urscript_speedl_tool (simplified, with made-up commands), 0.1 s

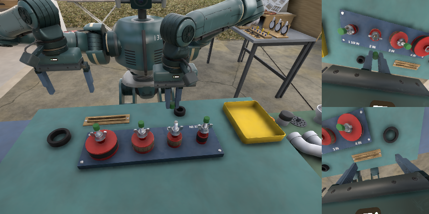R -276 287 422, 0 100 0, -100 0 -10, 110. L 37 312 382, 0 100 -1, -100 0 -10, 16. Base. Camera 473, 0 65 76, 100 -1 0

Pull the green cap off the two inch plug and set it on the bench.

right: speedl(in_tool([0.000, 0.000, 0.000, 0.00, 0.00, 0.00]), a=5)
right: rq_move(0)
left: speedl(in_tool([-0.199, 0.044, 0.064, 0.00, 0.00, 0.00]), a=5)
left: rq_move(255)
set_base([0.000, 0.000, 0.00])
